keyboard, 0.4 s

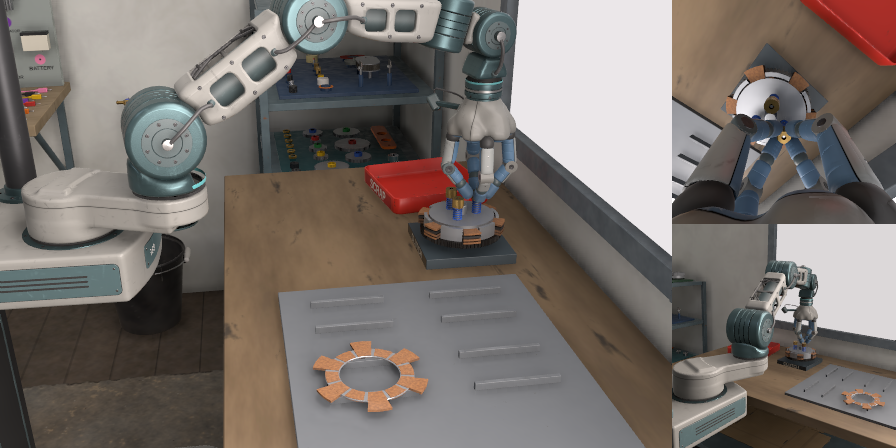R 231 474 1198, 0 100 0, 100 0 4, 13, tips 0 -16 157, 16 0 156, 0 16 157, -16 0 157. Base. Camera 582, -1 41 91, 100 2 0

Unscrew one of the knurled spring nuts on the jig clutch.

> q50 x13
